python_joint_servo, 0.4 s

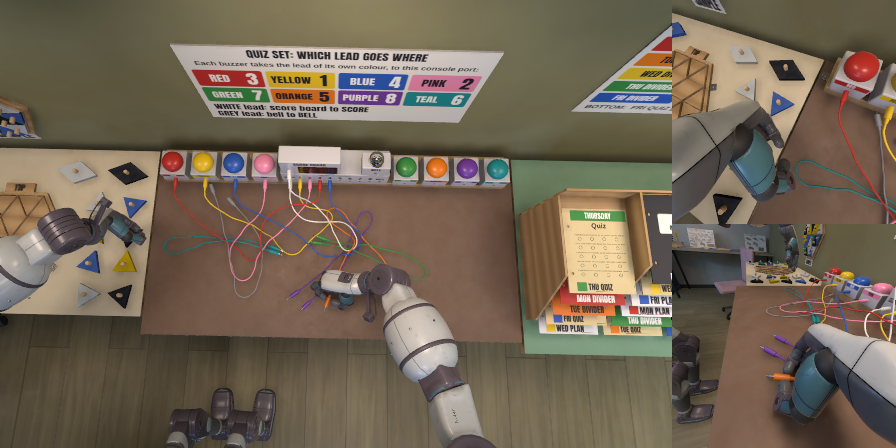R joints 76 75 -86 95 129 -55 -57, 508 -389 -1, -38 21 -90, 50 87 0, 3, tips 25 40 133, 27 74 135, 9 54 93. L joints 74 47 -63 107 59 -87 110, 675 152 86, -18 -54 -82, -55 -64 54, 10, tips 24 -36 133, 26 -80 135, 9 -54 93. Torso joints 491. Base. Camera 469 -406 1236, 22 0 -98, 3 -100 1
right.servo_j([1.326, 1.307, -1.494, 1.657, 2.254, -0.957, -1.001])
right.gripper.move(0.003)
right.move_thumb(0.025, 0.040, 0.133)
right.move_index(0.027, 0.074, 0.135)
right.move_middle(0.009, 0.054, 0.093)
left.servo_j([1.296, 0.823, -1.097, 1.874, 1.033, -1.518, 1.913])
left.gripper.move(0.010)
left.move_thumb(0.024, -0.036, 0.133)
left.move_index(0.026, -0.080, 0.135)
left.move_middle(0.009, -0.054, 0.093)
torso.move(0.491)
base.move(0.000, 0.000, 0.000)

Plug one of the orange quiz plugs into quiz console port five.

right.servo_j([1.323, 1.304, -1.496, 1.652, 2.256, -0.956, -1.006])
right.gripper.move(0.000)
right.move_thumb(0.024, 0.044, 0.134)
right.move_index(0.027, 0.066, 0.135)
left.servo_j([1.298, 0.822, -1.097, 1.873, 1.033, -1.519, 1.912])
left.move_index(0.026, -0.081, 0.135)
